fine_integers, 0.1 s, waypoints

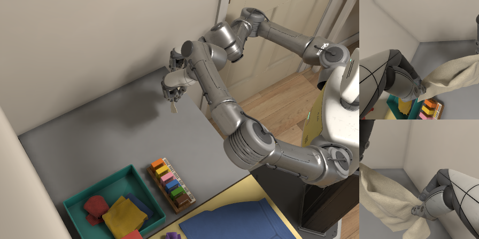R 653 -28 242, 13 37 -92, 98 8 17, 0, tips 17 41 135, 18 57 136, 7 49 68, -11 47 60. L 622 114 303, -6 15 -99, -97 -24 2, 0, tips 18 -45 133, 18 -59 134, 7 -49 67, -11 -46 60. Base. Camera 452 919 1504, 9 -52 -85, -96 -26 6
65300,-2774,24210,-19634,-21927,-5543,0,1693,4130,13512,1795,5719,13615,719,4869,6759,-1062,4678,6032,62238,11390,30274,-23994,18859,2140,0,1773,-4516,13330,1767,-5856,13448,728,-4904,6743,-1094,-4621,6018,0,0,0

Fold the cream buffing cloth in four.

65236,-1276,23663,-20248,-19896,-7574,0,1937,6212,12740,2152,3588,12728,722,4789,6820,-1060,4607,6065,62893,11711,31965,-24575,17245,3036,0,1856,-5808,12815,1995,-4442,12858,725,-4908,6740,-1089,-4511,6141,3,5,3
